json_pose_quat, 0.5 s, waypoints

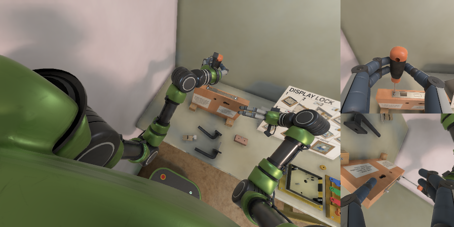R 547 -137 232, 6 91 -41, -47 39 79, 90, tips 0 -54 145, 12 53 147, -12 53 146. L 632 72 375, 95 -1 -31, -1 -100 -1, 25, tips 0 21 144, 12 -21 146, -12 -21 146. Base. Camera 91 29 825, 43 22 -88, 46 -89 0
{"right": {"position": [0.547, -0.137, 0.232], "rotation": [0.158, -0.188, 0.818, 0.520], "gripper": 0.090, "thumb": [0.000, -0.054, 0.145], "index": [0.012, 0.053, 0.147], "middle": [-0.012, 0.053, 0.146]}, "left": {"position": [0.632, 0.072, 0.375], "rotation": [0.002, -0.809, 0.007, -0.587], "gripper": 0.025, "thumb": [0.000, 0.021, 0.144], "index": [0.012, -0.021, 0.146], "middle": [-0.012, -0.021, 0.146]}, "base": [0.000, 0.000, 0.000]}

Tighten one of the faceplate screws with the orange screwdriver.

{"right": {"gripper": 0.089, "thumb": [0.000, -0.055, 0.145], "middle": [-0.012, 0.052, 0.146]}, "left": {"position": [0.632, 0.067, 0.379], "rotation": [0.223, -0.746, -0.296, -0.553], "gripper": 0.011, "thumb": [0.000, -0.006, 0.132], "index": [0.012, 0.004, 0.135], "middle": [-0.012, 0.005, 0.135]}, "base": [0.000, 0.000, 0.001]}
